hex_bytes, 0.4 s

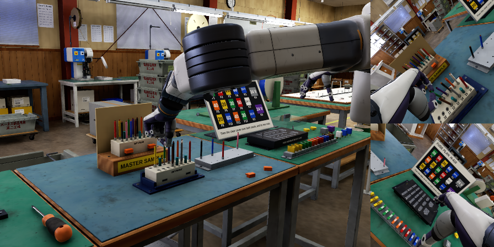R 547 163 1380, 0 100 0, -80 0 59, 96, tips 15 -12 123, 21 106 124, 4 106 125, -13 107 122, -28 104 102. L -60 266 946, -4 100 8, 47 9 -88, 0, tips 18 -37 106, 19 -53 107, 7 -45 63, -10 -42 56, -22 -41 51. Base. Camera 372, 0 20 98, 100 -2 0

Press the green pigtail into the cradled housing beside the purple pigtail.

8008008008008008000008008008008008008008008008008008008008008008007FD812863800800800FFF80C7B77D080C8487B98008008007F47F5802800800800800800800
